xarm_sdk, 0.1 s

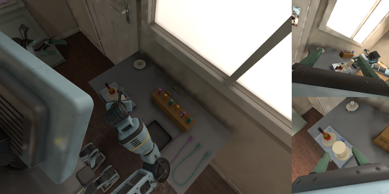R 473 40 930, 39 49 -78, 78 -62 0, 69. L 430 428 1074, 72 -69 -7, -64 -70 32, 110. Base. Camera 345 -248 1574, 33 29 -90, 69 -73 2
right.set_servo_cartesian([472.9, 39.9, 929.7, 179.8, -38.7, 51.5])
right.set_gripper_position(533)
left.set_servo_cartesian([429.7, 428.4, 1074.0, 102.3, -70.9, 34.5])
left.set_gripper_position(850)
base.move(0.0, 0.0, 0.0)

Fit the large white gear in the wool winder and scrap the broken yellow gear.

right.set_servo_cartesian([482.5, 53.2, 910.6, 179.6, -39.2, 51.6])
right.set_gripper_position(463)
